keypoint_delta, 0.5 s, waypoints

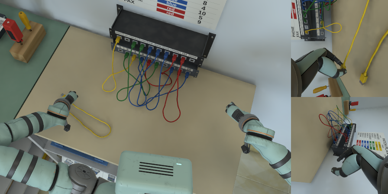R 368 975 408, 43 74 51, -77 0 64, 13, tips 13 21 104, 13 58 105, 6 36 62. L -303 1153 526, -46 79 40, -66 0 -75, 4, tips 13 -27 104, 13 -50 105, 6 -37 59. Base. Camera 1219, 3 91 42, 100 -3 0

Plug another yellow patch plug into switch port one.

R500500500504501498497501504t500500500i500500500m500501499 L546443515559504548565504525t501487496i502512495m500500496 B500500500
